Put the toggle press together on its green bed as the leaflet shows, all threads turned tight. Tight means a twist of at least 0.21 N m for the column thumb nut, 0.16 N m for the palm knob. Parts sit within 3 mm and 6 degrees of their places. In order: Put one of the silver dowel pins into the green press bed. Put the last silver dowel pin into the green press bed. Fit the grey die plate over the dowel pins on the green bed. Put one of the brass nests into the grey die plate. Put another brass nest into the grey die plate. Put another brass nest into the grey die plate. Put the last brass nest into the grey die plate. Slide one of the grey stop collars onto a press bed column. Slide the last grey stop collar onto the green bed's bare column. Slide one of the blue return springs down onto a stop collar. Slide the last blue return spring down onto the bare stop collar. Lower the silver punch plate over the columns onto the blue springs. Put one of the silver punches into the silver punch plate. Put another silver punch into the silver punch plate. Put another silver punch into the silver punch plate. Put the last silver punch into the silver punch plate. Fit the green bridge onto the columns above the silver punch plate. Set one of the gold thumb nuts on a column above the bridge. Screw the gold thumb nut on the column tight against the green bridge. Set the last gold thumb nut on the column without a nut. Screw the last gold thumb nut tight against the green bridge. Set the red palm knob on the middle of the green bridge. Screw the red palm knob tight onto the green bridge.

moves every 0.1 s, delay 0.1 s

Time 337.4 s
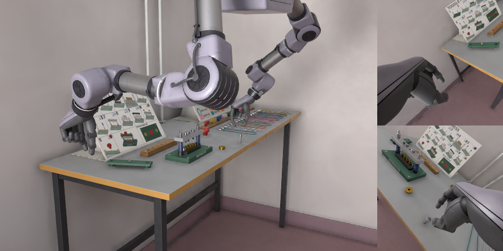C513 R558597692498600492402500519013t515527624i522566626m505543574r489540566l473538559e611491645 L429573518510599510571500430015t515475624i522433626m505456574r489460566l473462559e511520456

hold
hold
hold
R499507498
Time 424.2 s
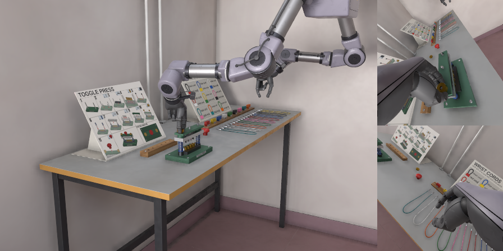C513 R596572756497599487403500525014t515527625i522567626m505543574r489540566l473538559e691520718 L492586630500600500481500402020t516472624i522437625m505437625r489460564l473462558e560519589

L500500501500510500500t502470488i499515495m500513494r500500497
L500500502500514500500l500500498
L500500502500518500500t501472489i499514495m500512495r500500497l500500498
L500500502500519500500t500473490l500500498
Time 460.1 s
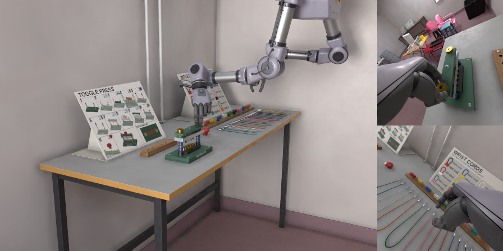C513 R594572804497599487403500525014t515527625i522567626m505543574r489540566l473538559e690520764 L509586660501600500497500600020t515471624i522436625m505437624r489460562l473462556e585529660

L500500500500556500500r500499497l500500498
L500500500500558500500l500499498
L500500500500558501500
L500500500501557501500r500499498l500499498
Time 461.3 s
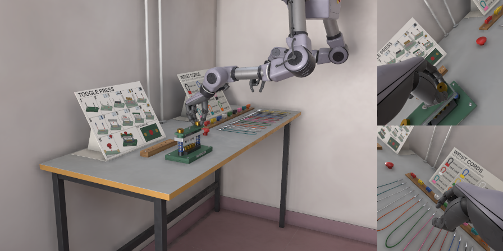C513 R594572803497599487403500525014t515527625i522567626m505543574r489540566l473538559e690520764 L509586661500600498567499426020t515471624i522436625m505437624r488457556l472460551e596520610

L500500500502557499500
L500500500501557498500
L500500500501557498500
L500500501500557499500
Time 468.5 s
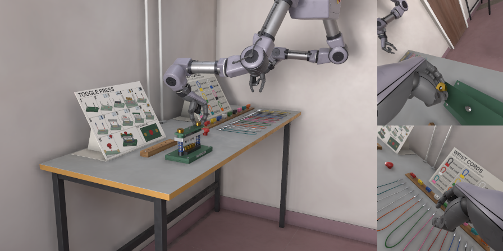C513 R594572803497599487403500525014t515527625i522567626m505543574r489540566l473538559e690520764 L509586660500600501413500450019t516471624i522437624m505437625r488457556l472460551e562520633

L500500502500498500500t499488497i500505499m500505498
L500500502500495500500t500496499i500502499m500502499
L500500502500488500500t500501500i500499500m500499500
L500500502500478500500
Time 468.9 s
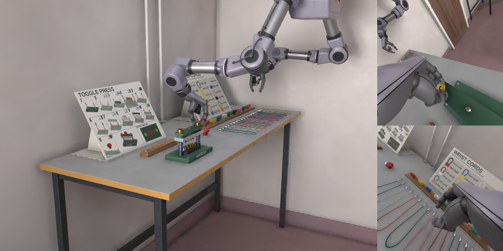C513 R594572803497599487403500525014t515527625i522567626m505543574r489540566l473538559e690520764 L510586660500600500415500448020t516471624i522437625m505436625r488457556l472460551e562520632

L500500502500463500500i500499500m500499500
L500500501500450500500t500500499i500499500m500499500
L500500499501443500500t500502500i500497500m500497500
L501500500501442500500t500504500i501494500m500494500r500501503l500501502
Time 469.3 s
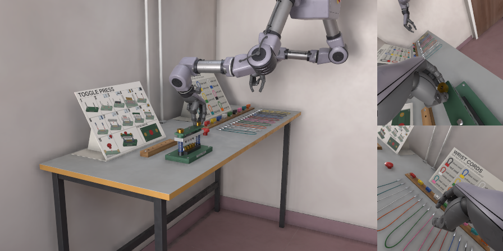C513 R594572803497599487403500525014t515527625i522567626m505543574r489540566l473538559e690520765 L509586661500600499451499413024t516474624i522435625m505435625r488457556l472460551e569519619

L500500500501441500500t500505500r500502506l501502505
L500500501501441501500t500503500m500496500r500503507l501502507
L500500500501443501500i500498501r500501506
L500500501501442501500r500500504l500500504
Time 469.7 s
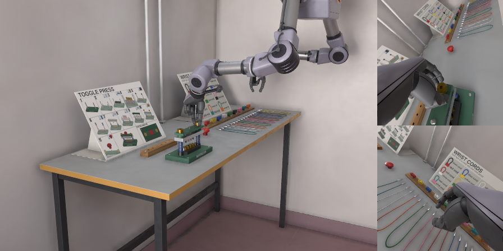C513 R594572803497599486403500525014t515527625i522567626m505543574r489540566l473538559e690520765 L509586661501600499533499405034t516478624i523429625m505429625r489460561l473462555e585516606

L500500500500442502500r500500503
L499500501499441502500m500500501
L500500501499442501500r500500501
L499500500498442501500
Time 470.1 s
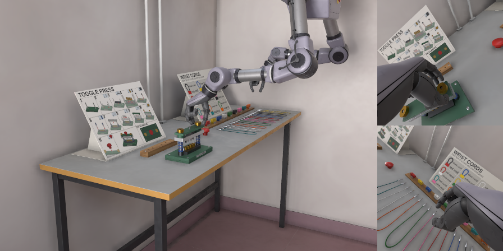C513 R595572803497599487403500525014t515527625i522567626m505543574r489540566l473538559e690520764 L509586661501600501593499462035t516479624i523428626m505428625r489460566l473462559e604524619

L499500499498443500500
L499500500498443500500
L499500500498442500500
L500500500498441500500
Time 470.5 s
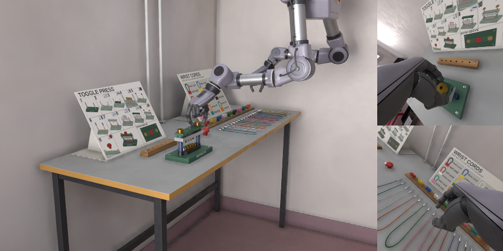C513 R594572803497599487403500525014t515527625i522567626m505543574r489540566l473538559e690520764 L509586660501600502590499543035t516479624i523428626m505428626r489460566l473462559e607529641

L500500500498441500500
L500500500498442499500
L500499500499443499500
L501499499499446499500m500499500
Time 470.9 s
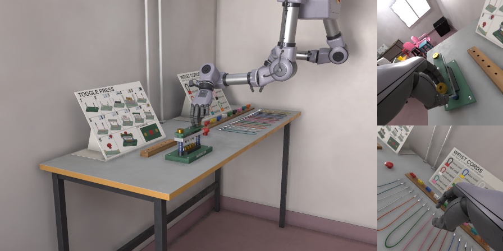C513 R594572803497599487403500525014t515527625i522567626m505543574r489540566l473538559e690520764 L509586660499600501526499597035t516479624i523428626m505429626r489460566l473462559e593530657

L501499499499464498500
L500499499499487498500
L501500500
hold
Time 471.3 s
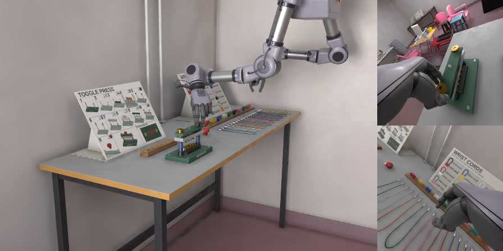C513 R594572803497599487403500525014t515527625i522567626m505543574r489540566l473538559e690520764 L509586660499600500475500597036t516479624i523428626m505428626r489460566l473462559e580528661

hold
hold
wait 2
Lt499498501i500504500m500504500
L500500500500502500500t499494501i499506500m500506500
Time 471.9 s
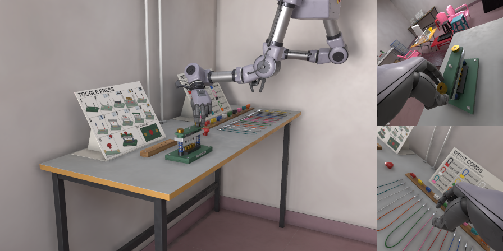C513 R594572803497599487403500525014t515527625i522567626m505543574r489540566l473538559e690520764 L509586660500600500475500597036t516479624i523428626m505428626r489460566l473462559e580528661

Lt500496500i499506500
L500500500500502500500t500494500i499506500m500506500
L500500500500503500500t500497499i500502499m500501499
L500500500500503500500t501492498i500503498m500503498r500500499l500500499
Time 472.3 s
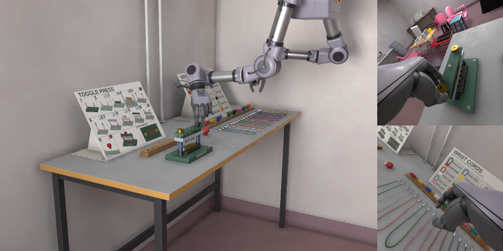C513 R594572803497599487403500525014t515527625i522567626m505543574r489540566l473538559e690520764 L509586660500600500477500597025t515474625i522435626m505434626r489460566l473462559e580528661

L500500500500503500500t501485496i500506498m500505498r500500497l500500497
L500500500500505500500t502481495i499509498m500507498
L500499499500512500500t501483495i499509498m500507498r500500497
L500500499500520500500t502483495i499510497m500507497r500500497l500500498
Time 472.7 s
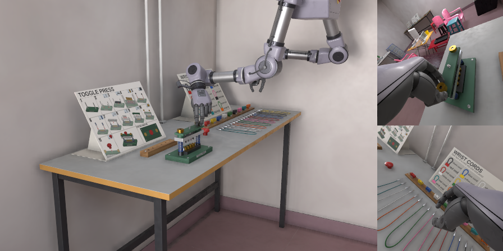C513 R594572804497599487403500525014t515527625i522567626m505543574r489540566l473538559e690520764 L509586660500600500483500599020t515471624i522435625m505436625r489460564l473462557e581528661

L500500499500535500500l500500498
L500500499500549501500r500500497l500500498
L500500500500556501500r500499497l500499498
L499500500500557501500
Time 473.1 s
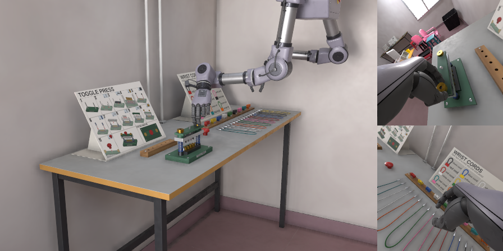C513 R594572804497599487403500525014t515527625i522567626m505543574r489540566l473538559e690520764 L509586660501600500531500595020t515471624i522436625m505437624r489460560l473462555e593530656

L499500500500558501500t501483495m500506498r500499497l500499498
L500500500501557501500
L500499500501557500500
L500500500501557500500r500499499l500499499
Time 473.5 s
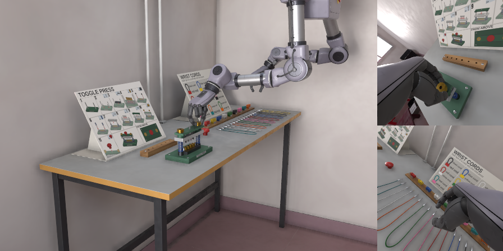C513 R595572803497599487403500525014t515527625i522567626m505543574r489540566l473538559e690520765 L509586661501600499587500550020t515471624i522436625m505437624r488459557l473461553e607529641

L499500500501558501500
L500499500501558501500
L500500500501557500500
L499500500501557499500
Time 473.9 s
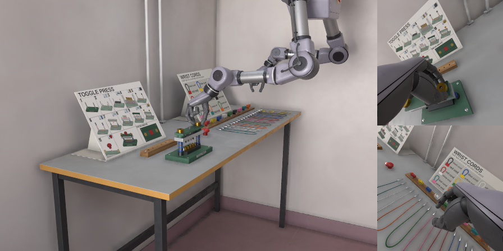C513 R595572803497599487403500525014t515527625i522567626m505543574r489540566l473538559e690520764 L509586661500600499591499458020t515471624i522436625m505437624r488458556l472460551e604524619

L500500500502559499500
L500500500502558499500t501484495i499508498r500499500
L500500500501557499500
L500500500501558499500
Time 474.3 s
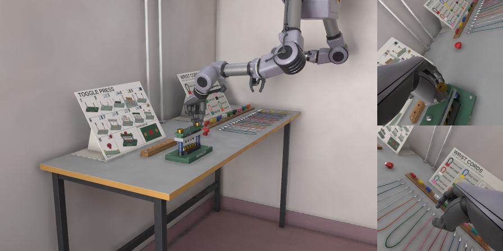C513 R594572803497599487403500525014t515527625i522567626m505543574r489540566l473538559e690520764 L509586661499600499530499405019t515471624i522436625m505437624r488458556l472460551e586516606

L500499501501558498500
L500500501500557498500
L500500500500558499500
L500499501500555499500
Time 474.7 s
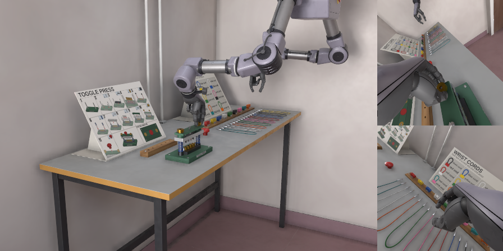C513 R594572803497599487403500525014t515527625i522567626m505543574r489540566l473538559e690520764 L509586660499600500459499409020t515471624i522436625m505437624r488457556l472460551e569519619

L501499501500535498500
hold
L500499501499502499500
hold
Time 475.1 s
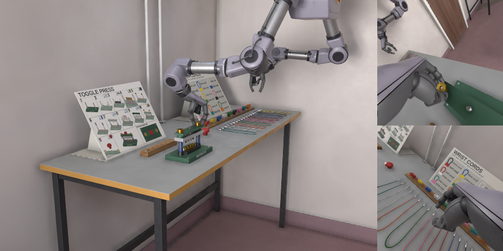C513 R594572803497599487403500525014t515527625i522567626m505543574r489540566l473538559e690520764 L509586660500600501413500450020t516471624i522436625m505437624r488457556l472460551e562520633

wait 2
Lt500485496m500505498
Lt500490498i500505499m500503499
L501500501500498500500t500498500i500501500m500501500
L500500501500494500500t500500499i500499500m500499500
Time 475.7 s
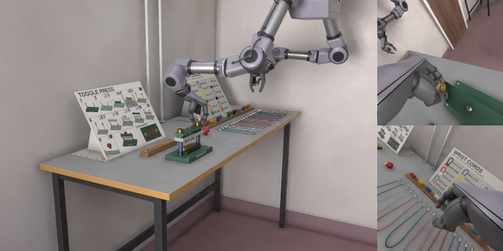C513 R594572803497599487403500525014t515527625i522567626m505543574r489540566l473538559e690520764 L509586660500600500413500450020t515472624i522436625m505437624r488457556l472460551e561520634

L500500500500486500500t500500499
L500500500500475500500t500500499i500499500m500499500
L501500500500460500500i500499500m500498500
L501500500500449500500t501503500i500496500m500496500
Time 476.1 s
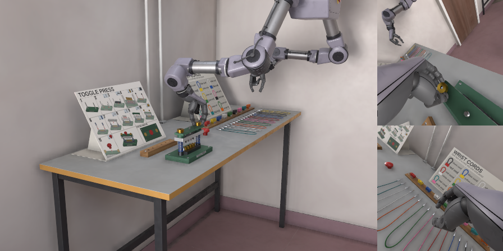C513 R594572804497599487403500525014t515527625i522567626m505543574r489540566l473538559e690520764 L509586661500600500426500433023t515474624i522435625m505436625r488457556l472460551e564520628

L501500500501442500500t501505500i501494500m500493500r500502504l500501503
L500500500501441501500r500503506l500501504
L500500500501443501500t499502501m500496501r500503507l500501505
L500500501501442501500r500501506l500501504
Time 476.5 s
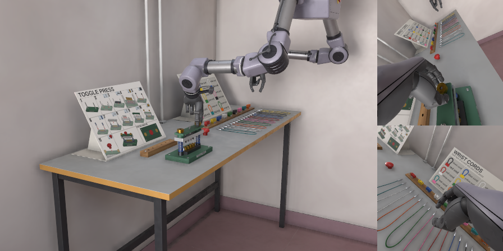C513 R594572803497599486403500525014t515527625i522567626m505543574r489540566l473538559e690520765 L509586661501600499485499401032t516477624i523430625m505431625r488458558l472461553e577517609

L500500501501442501500t499499500l500501504
L500500501500442502500
L500500500500442502500r500500501
L500500500499442501500r500500501
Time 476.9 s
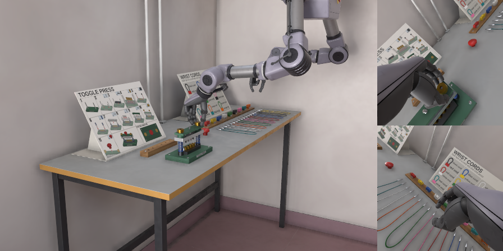C513 R594572803497599487403500525014t515527625i522567626m505543574r489540566l473538559e690520764 L509586661502600500572499430035t515478624i523428625m505428625r489460565l473462559e597520610

L499500500499443501500
L499499501499442501500
L500500500498441501500
L499500500498442500500
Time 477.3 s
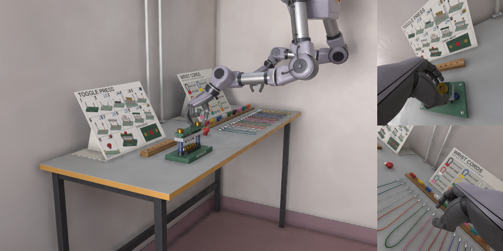C513 R594572803497599487403500525014t515527625i522567626m505543574r489540566l473538559e690520764 L509586661501600502600499507035t515478624i523428625m505428626r489460566l473462559e608527631

L499500500498442500500
L499500499498441500500
L500500500498441500500
L500500500499441499500
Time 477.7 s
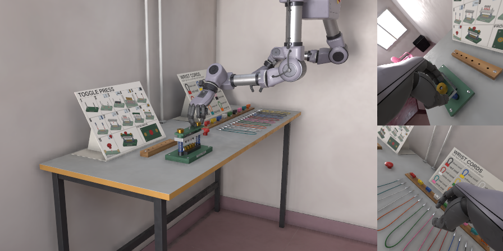C513 R594572803497599487403500525014t515527625i522567626m505543574r489540566l473538559e690520764 L509586660500600501561499579034t515478624i523428625m505428625r489460566l473462559e601530651

L501500500499441499500
L501500499499449499500m500499500
L501499500499469498500
L501499500499490498500
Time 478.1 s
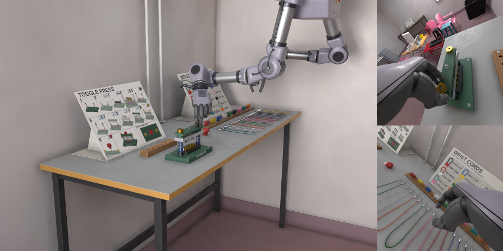C513 R594572803496599487403500525014t515527625i522567626m505543574r489540566l473538559e690520764 L509586660499600501483499599034t515478624i523429625m505429625r489460566l473462559e582529660

L501500500
hold
hold
hold
L500500500500501500500t500498500i500503500m500503500
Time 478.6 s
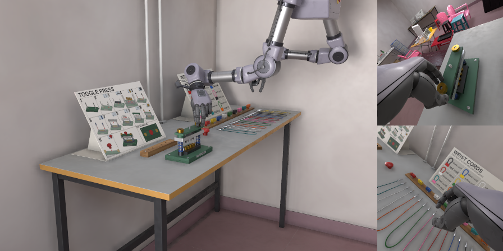C513 R594572803497599487403500525014t515527625i522567626m505543574r489540566l473538559e690520764 L509586660500600500475500597035t515478624i523429625m505428625r489460566l473462559e580528661

L500500500500502500500t500494500i499506500m500506500
L500501500500502500500t500491500m500509500
L500501500500502500500t500496500i500505500m500505500
L500501500500503500500t500502500i500505500m500505500
